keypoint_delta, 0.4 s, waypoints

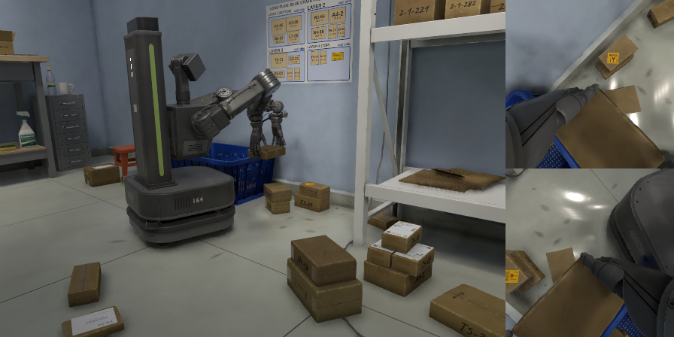R 53 326 1935, 45 71 54, -45 70 -55, 23, tips 58 74 73, 26 106 94, 5 113 100, -17 106 95, -38 91 82. L 101 324 1990, -49 70 -52, -48 -71 -51, 23, tips 58 -74 73, 27 -106 94, 5 -113 100, -17 -106 95, -38 -90 82. Base. Camera 673, -1 22 97, 100 3 0

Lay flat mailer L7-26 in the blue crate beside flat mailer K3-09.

R488498515511506480522486500t500500500i499491504m500499501r501497502l502491505 L501499493492507519480486501t500500500i499509505m500503502r500503502l501506504 B500500500
